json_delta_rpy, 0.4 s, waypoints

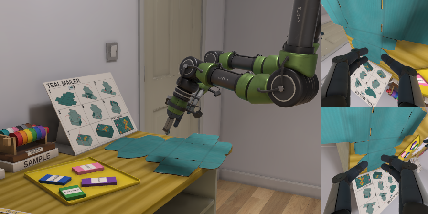R 634 -189 135, 17 61 -77, -46 74 49, 30, tips 0 -24 145, 12 23 147, -12 23 147. L 544 110 133, 49 -40 -78, -5 87 -48, 29, tips 0 24 145, 12 -22 147, -12 -22 147. Base. Camera -181 1266 478, 54 -82 -20, -83 -55 1

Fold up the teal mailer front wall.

{"right": {"position": {"x": 0.5, "y": -0.8, "z": -0.7}, "grip": 0.24, "thumb": {"thumb_x": 0.0, "thumb_y": -0.5, "thumb_z": 0.5}, "index": {"index_x": 0.0, "index_y": -0.3, "index_z": 0.4}, "middle": {"middle_x": 0.0, "middle_y": -0.3, "middle_z": 0.4}}, "left": {"position": {"x": 0.5, "y": -0.8, "z": -0.3}, "rotation": {"roll": 0.1, "pitch": 0.0, "yaw": 0.0}, "thumb": {"thumb_x": 0.0, "thumb_y": 0.7, "thumb_z": 0.0}, "index": {"index_x": 0.0, "index_y": -0.6, "index_z": -0.5}, "middle": {"middle_x": 0.0, "middle_y": -0.6, "middle_z": -0.5}}, "base": {"forward": -1.5, "left": 38.1, "turn_left": -3.3}}
